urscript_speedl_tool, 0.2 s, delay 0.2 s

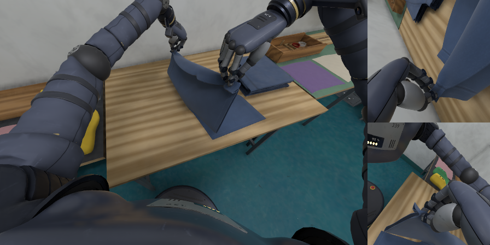R 121 209 269, -14 99 -5, -92 -15 -36, 0, tips 15 39 124, 21 51 125, 3 48 126, -13 47 122, -28 49 109. L -45 328 660, -31 90 32, -92 -19 -35, 0, tips 18 -38 124, 22 -54 125, 6 -52 126, -12 -47 122, -28 -49 109. Base. Head 12 56. Camera 490, 0 83 56, 100 0 0

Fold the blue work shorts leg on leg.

speedl(in_tool([-0.035, 0.042, 0.004, 0.00, 0.02, -0.11]), a=5) # right
rq_move(255) # right
set_thumb([0.000, 0.000, 0.000]) # right
set_index([0.000, 0.000, 0.000]) # right
set_middle([0.000, 0.000, 0.000]) # right
set_ring([0.000, 0.000, 0.000]) # right
set_little([0.000, 0.000, 0.000]) # right
speedl(in_tool([-0.021, 0.095, 0.026, -0.05, 0.02, -0.10]), a=5) # left
rq_move(255) # left
set_thumb([0.000, 0.000, 0.000]) # left
set_index([0.000, 0.000, 0.000]) # left
set_middle([0.000, 0.000, 0.000]) # left
set_ring([0.000, 0.000, 0.000]) # left
set_little([0.000, 0.000, 0.000]) # left
set_base([0.000, 0.000, -0.15])
set_head([0.00, 0.00])
